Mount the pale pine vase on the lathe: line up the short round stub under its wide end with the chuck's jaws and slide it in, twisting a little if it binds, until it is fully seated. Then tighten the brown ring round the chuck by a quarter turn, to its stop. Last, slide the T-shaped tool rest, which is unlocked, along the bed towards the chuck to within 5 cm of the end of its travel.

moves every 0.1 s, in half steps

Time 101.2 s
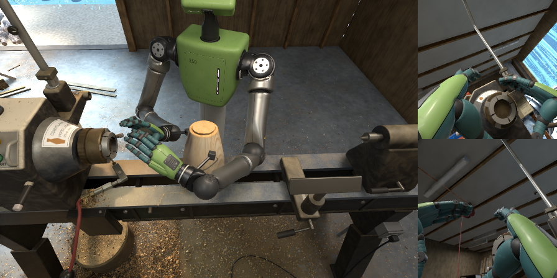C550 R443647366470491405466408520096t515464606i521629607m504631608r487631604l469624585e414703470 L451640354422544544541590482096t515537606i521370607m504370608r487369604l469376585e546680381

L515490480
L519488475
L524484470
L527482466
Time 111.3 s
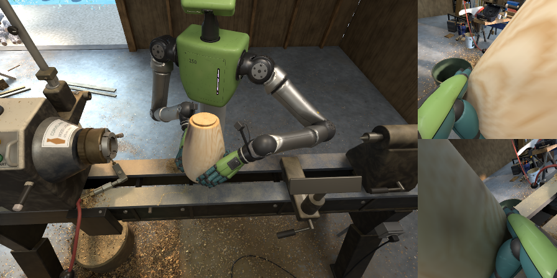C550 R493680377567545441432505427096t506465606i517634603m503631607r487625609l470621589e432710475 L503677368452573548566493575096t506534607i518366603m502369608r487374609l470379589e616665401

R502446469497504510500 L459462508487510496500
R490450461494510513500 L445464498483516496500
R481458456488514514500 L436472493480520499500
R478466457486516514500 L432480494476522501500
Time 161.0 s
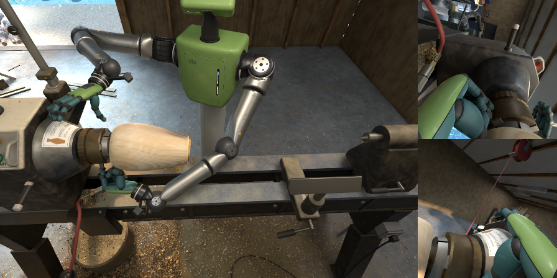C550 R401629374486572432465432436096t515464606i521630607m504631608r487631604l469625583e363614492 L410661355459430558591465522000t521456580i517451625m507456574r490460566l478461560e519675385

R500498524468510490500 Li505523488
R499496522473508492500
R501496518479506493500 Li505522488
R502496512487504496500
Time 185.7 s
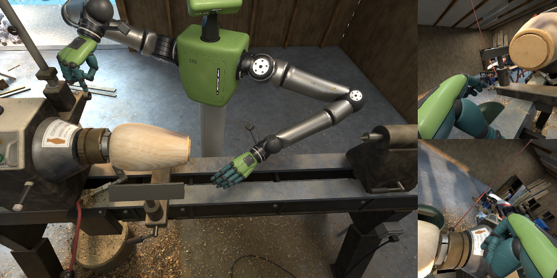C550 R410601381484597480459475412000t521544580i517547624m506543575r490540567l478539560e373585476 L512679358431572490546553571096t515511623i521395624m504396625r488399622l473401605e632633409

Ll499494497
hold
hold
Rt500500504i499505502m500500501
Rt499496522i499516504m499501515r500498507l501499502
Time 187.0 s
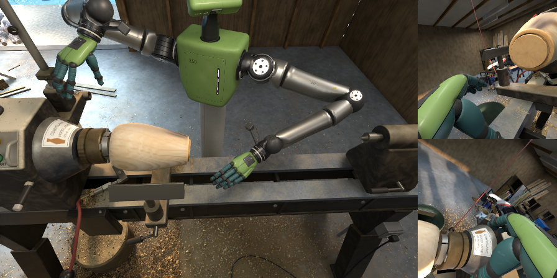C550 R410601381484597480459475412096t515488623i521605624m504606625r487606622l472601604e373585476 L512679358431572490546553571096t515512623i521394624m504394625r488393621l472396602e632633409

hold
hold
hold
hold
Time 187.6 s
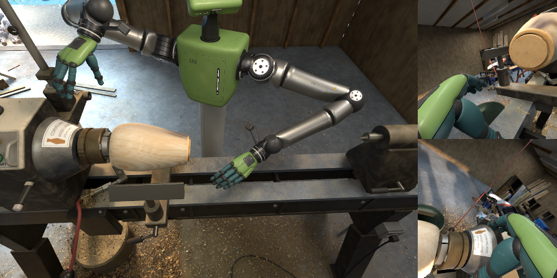C550 R410601381484597480459475412096t515488623i521604625m504606625r487607622l472601604e373585476 L512679358431572490546553571096t515512623i521394624m504394625r488393621l472396602e632633409

hold
hold
hold
hold
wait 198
done
